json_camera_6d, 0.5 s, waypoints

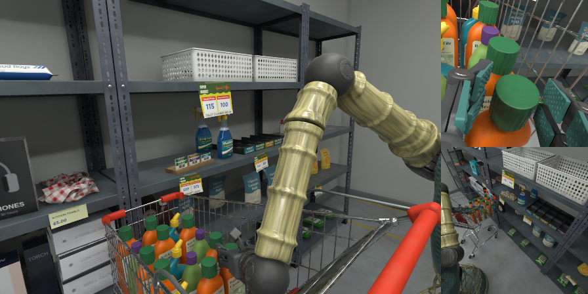R 31 299 717, -27 18 95, 95 -10 29, 57. Base. Camera 709, -4 -98 -21
{"arm": {"position": [0.031, 0.299, 0.717], "rotation": [-0.142, -0.980, 0.142, 0.952, -0.096, 0.291], "gripper": 0.057}, "base": [0.000, 0.000, 0.000]}

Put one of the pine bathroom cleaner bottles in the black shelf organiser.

{"arm": {"position": [0.025, 0.301, 0.735], "rotation": [-0.122, -0.989, 0.078, 0.952, -0.095, 0.290], "gripper": 0.057}, "base": [0.000, 0.000, 0.000]}
